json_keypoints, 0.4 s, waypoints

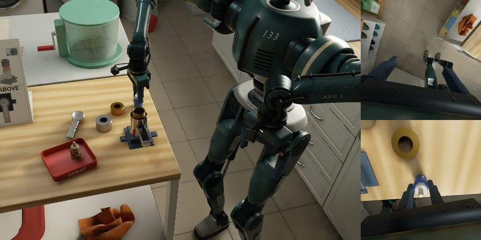R 335 -328 42, -1 0 -100, -15 -99 0, 33. L 346 305 287, 0 0 -100, 0 -100 0, 110. Base. Camera 950 747 1023, -46 -59 -66, -82 56 7
{"right": {"points": [336.0, -328.3, 162.1, 338.9, -301.9, 42.1, 330.9, -354.6, 42.2]}, "left": {"points": [346.4, 304.7, 406.9, 346.4, 239.6, 287.0, 346.4, 369.6, 286.9]}, "base": [0.0, 0.0, 0.000]}

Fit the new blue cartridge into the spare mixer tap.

{"right": {"points": [343.1, -316.3, 224.5, 337.6, -296.5, 104.5, 347.0, -336.7, 104.6]}, "base": [0.2, 0.3, 0.000]}
